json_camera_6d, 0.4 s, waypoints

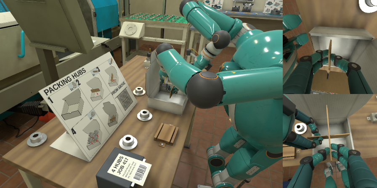R 215 -69 886, -41 62 67, 43 -51 74, 0, tips 0 -6 146, 12 8 146, -12 9 147. L 149 -21 897, 25 60 76, -90 -14 40, 0, tips 0 8 145, 12 -7 146, -12 -8 147. Base. Camera 1422, 1 -85 -52
{"right": {"position": [0.215, -0.069, 0.886], "rotation": [-0.799, -0.598, 0.059, 0.435, -0.508, 0.743], "gripper": 0.000, "thumb": [0.000, -0.006, 0.146], "index": [0.012, 0.008, 0.146], "middle": [-0.012, 0.009, 0.147]}, "left": {"position": [0.149, -0.021, 0.897], "rotation": [-0.350, 0.787, -0.509, -0.904, -0.141, 0.404], "gripper": 0.000, "thumb": [0.000, 0.008, 0.145], "index": [0.012, -0.007, 0.146], "middle": [-0.012, -0.008, 0.147]}, "base": [0.000, 0.000, 0.000]}

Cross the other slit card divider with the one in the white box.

{"right": {"position": [0.215, -0.054, 0.896], "rotation": [-0.795, -0.604, 0.055, 0.435, -0.505, 0.745], "gripper": 0.000, "thumb": [0.000, 0.006, 0.141], "index": [0.012, -0.003, 0.142], "middle": [-0.012, -0.003, 0.142]}, "left": {"position": [0.149, -0.021, 0.897], "rotation": [-0.349, 0.787, -0.508, -0.904, -0.141, 0.403], "gripper": 0.000, "thumb": [0.000, -0.005, 0.139], "index": [0.012, 0.001, 0.143], "middle": [-0.012, 0.003, 0.142]}, "base": [0.000, 0.000, 0.000]}
